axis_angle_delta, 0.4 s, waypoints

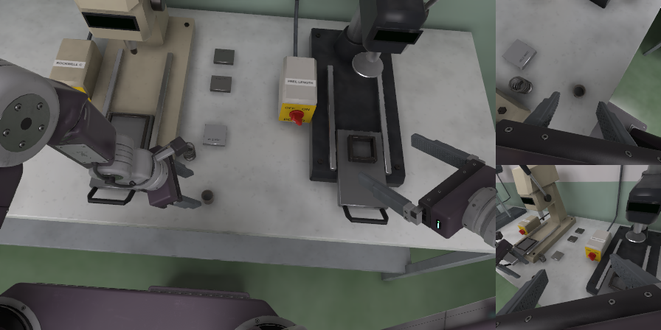R 385 -381 337, 67 51 -54, 62 -78 4, 110. L 389 -18 100, 15 -37 -92, -94 -34 -1, 66. Camera 132 -134 865, 39 -1 -92, 6 -100 4

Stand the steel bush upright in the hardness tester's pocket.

right position: 0.0 0.0 0.0; rotation: 0.00 -0.63 0.77 0.1
left position: 0.7 -1.7 -3.4; rotation: 0.85 0.50 -0.16 4.0
